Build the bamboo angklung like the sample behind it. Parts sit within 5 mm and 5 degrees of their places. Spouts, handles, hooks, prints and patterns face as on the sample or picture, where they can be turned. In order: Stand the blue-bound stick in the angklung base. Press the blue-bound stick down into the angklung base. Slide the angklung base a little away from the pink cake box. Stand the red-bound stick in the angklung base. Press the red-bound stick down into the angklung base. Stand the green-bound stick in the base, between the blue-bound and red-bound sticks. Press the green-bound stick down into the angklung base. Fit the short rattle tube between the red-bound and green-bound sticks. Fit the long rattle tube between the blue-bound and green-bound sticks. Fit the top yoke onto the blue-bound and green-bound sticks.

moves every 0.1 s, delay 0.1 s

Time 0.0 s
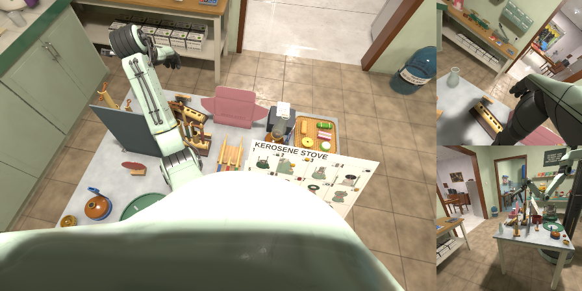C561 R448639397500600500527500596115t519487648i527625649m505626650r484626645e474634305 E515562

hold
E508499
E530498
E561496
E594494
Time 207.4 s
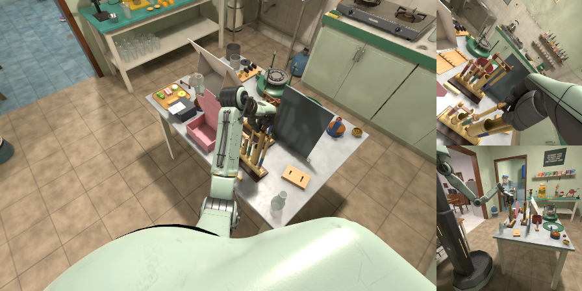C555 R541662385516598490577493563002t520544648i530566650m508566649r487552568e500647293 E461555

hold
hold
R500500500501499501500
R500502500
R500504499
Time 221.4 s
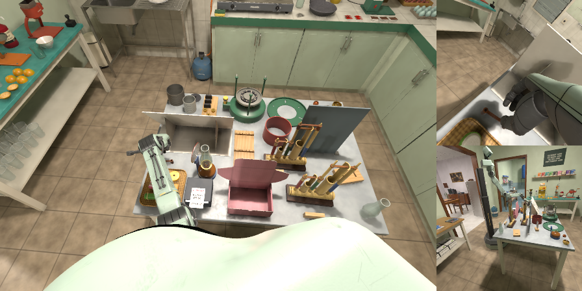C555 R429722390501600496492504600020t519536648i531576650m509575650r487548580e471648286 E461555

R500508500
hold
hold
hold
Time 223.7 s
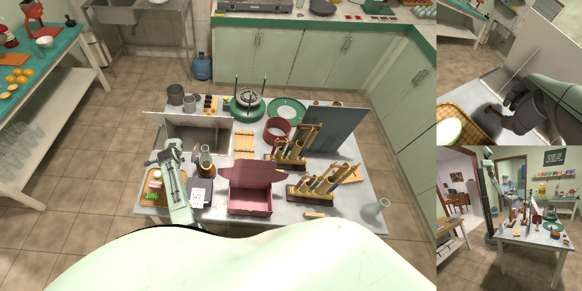C555 R444725391499599511491489599020t519536648i531576650m509575650r487548580e479655276 E461555

R500511502499500500500
R500513502
R500512502
R500512501
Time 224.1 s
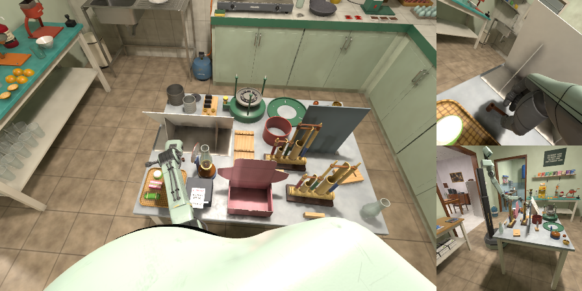C555 R444730392499600510491490599020t519536648i531576650m509575650r487548580e479654278 E461555

R500510500
R500506500
hold
hold
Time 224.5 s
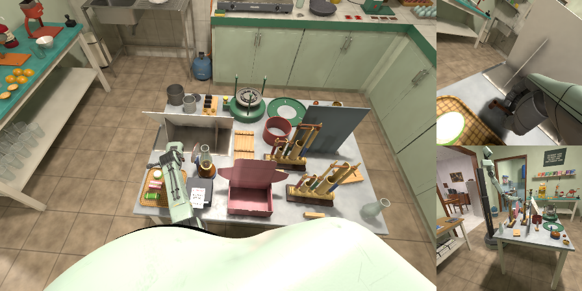C555 R444733392499600510491490599020t519536648i531576650m509575650r487548580e478653280 E461555

Rt500502500i500497500m500498500
Rt500505500i500494500m500495500
Ri500494500
Rt500504500i500494500m500495500
Rt500504500i500494500m500495500
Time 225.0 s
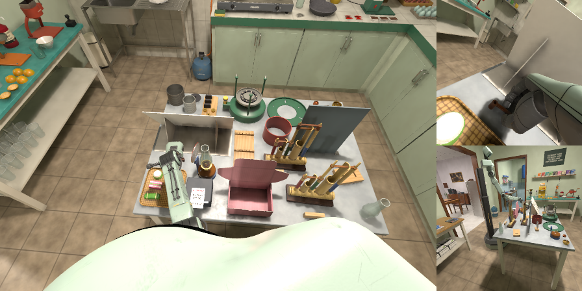C555 R444733392499600510491490599011t519540649i531570650m509571650r487548580e478653280 E461555

Rt500504500i500494500m500495500
Rt500502500i500494499m499495500
Rt501504499i499497499m499498499
Rt502512496i498495498m499496497r500500497
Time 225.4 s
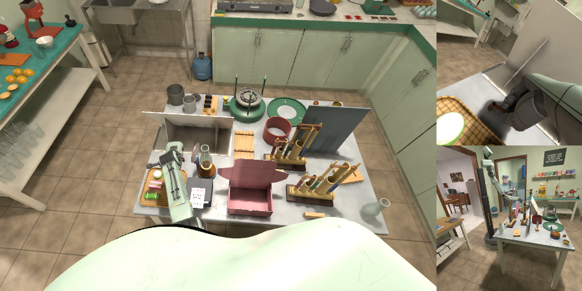C555 R444733392499600510491490599005t519541649i532565651m508566651r487548580e478653280 E461555

Rt502519493i498493497m499493496r500500496
Rt502519493i498491496m500492496
Rt502519494i498489496m500491496r500500497
R500499500t502518494r500500497
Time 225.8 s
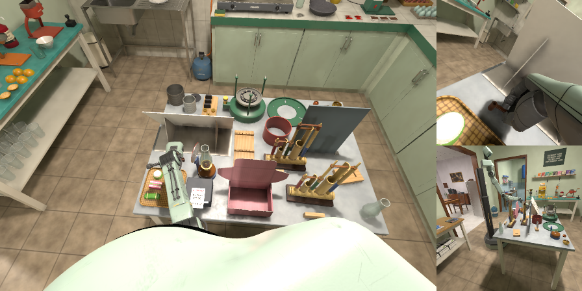C555 R444733392499600510491490599003t519544648i531565650m508566650r487548576e478653280 E461555

R500495500r500500497
R500490500i497490496r500500497
R500484500r500501497
R500479500
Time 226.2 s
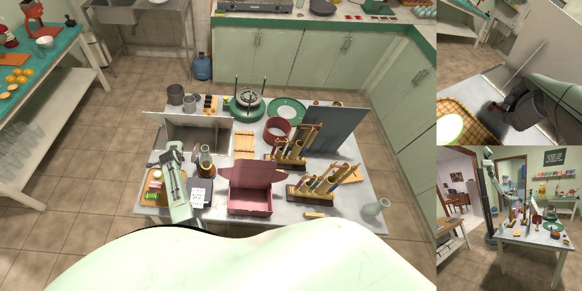C555 R444730392499600510491490599003t519544648i531564650m509566650r487549572e479654278 E461555

R500481500r500501497
R500487500
R500493500
Rr500502499
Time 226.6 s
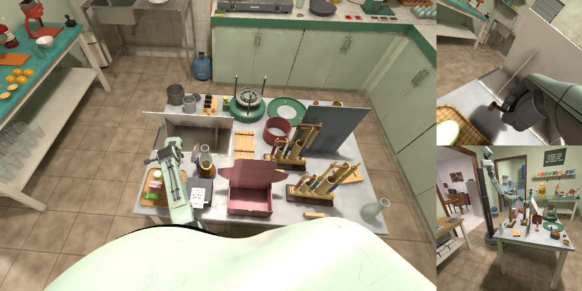C555 R444723392499599510491490599003t519544648i531564650m509566650r487550569e479654277 E461555

hold
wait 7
R500500501
hold
hold
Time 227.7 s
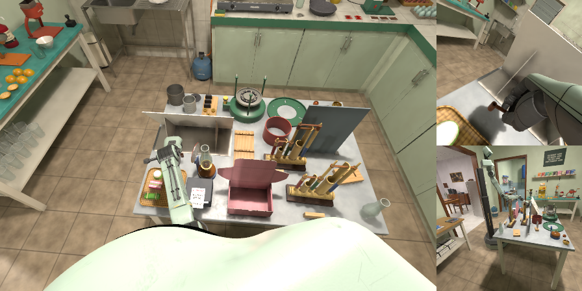C555 R444723393499600510491490599003t519544648i531564650m509566650r487552568e479654277 E461555

hold
R501494497500501500500
R503485493499502500500
R504474489499504500500
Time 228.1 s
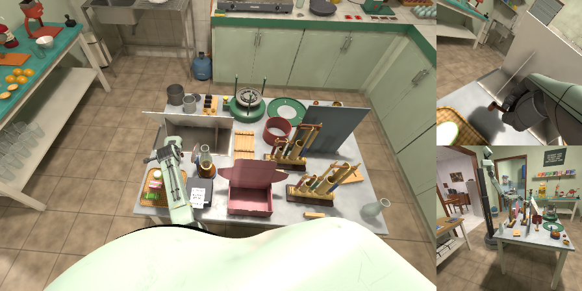C555 R444720391499600509493491599003t519544648i531564650m509566650r487552568e480655275 E461555

R505466486498505500500
R507459483497506500500
R508454482497507500500
R508452481497507500500
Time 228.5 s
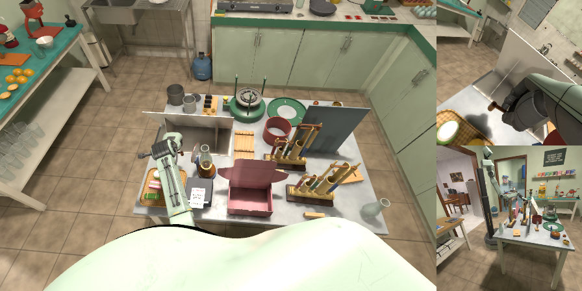C555 R447702384499600507502493600002t519544648i531564650m509566650r487552568e481657270 E461555

R508452481496507500500
R508453481496507500500
R507452481496507500500
R508452481496506500500
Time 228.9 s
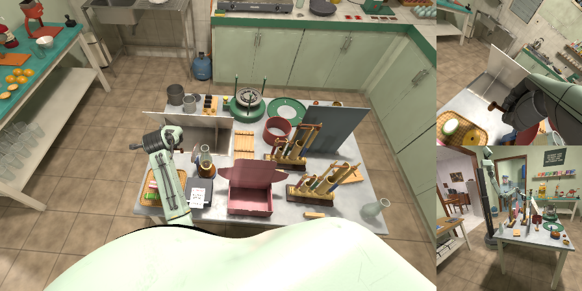C555 R450681375499600503513497599002t519544648i531564650m509566650r487552568e481657269 E461555

R510453481497506500500
R518457482497506500500
R527462483497505500500
R538471486498503500500
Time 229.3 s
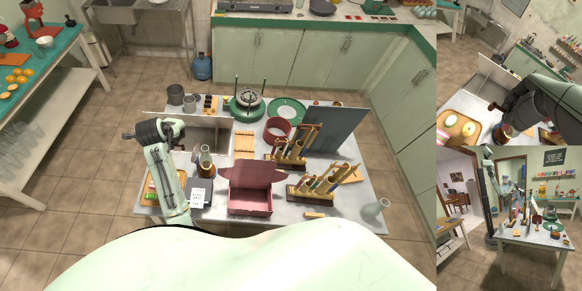C555 R458662367498600500521500598002t519544648i531564650m509566650r487552568e481656272 E461555

R546481489499502499500
R551490491
R552494493500500499500
R552495493
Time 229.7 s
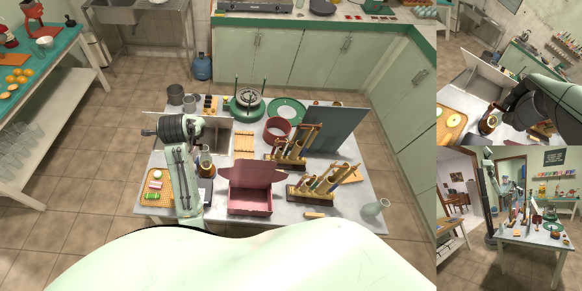C555 R479657363499600500522500597002t519544648i531564650m509566650r487552568e487657270 E461555

R552494493501500499500
R551494493
R551495493501500499500
R551495493
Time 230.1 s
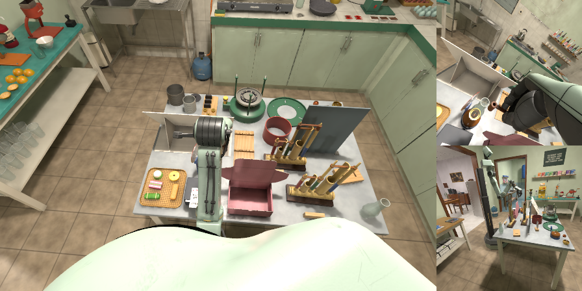C555 R502654360499600502522499598002t519544648i531564650m509566650r487552568e495658268 E461555

R551495493501500499500
R551494493
R551494493501499499500
R551495493
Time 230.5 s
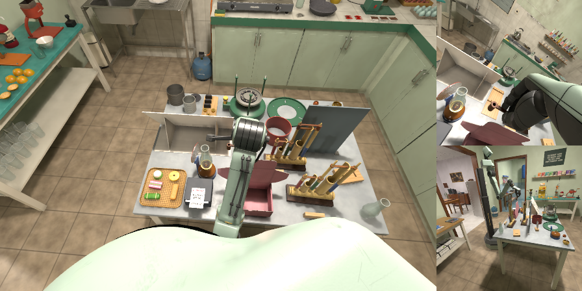C555 R525652357499600503521497598002t519544648i531564650m509566650r487552568e503657269 E461555

R551495493501500500500
R551494493
R551494493501500499500
R551495492
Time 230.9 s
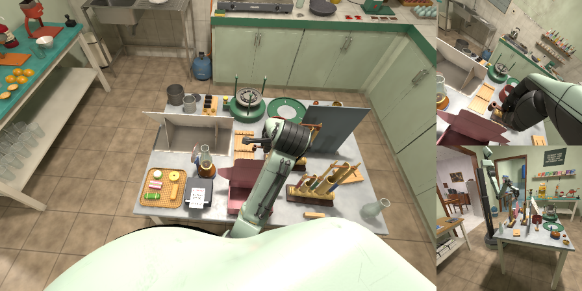C555 R548649354499600504521496598002t519544648i531564650m509566650r487552568e513655271 E461555

R551495492501500499500
R551494493502500499500
R551494493
R551494493501500499500
